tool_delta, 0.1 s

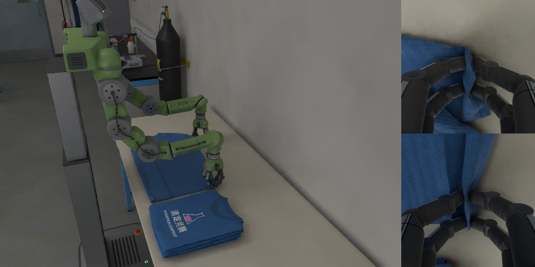R 60 967 1338, 0 100 0, 94 0 34, 0, tips 18 -9 144, 18 7 143, -18 8 144, -18 -7 144. L -4 967 1803, 0 100 0, 96 0 -29, 2, tips 18 9 144, 18 -8 143, -18 -8 143, -18 8 143. Base. Camera 982, 0 46 89, 100 0 0

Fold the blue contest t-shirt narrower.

R500500502500500500500t500525485i500466477m500465477r500534477 L501499501500500500498t500475485i500533478m500534477r500466477
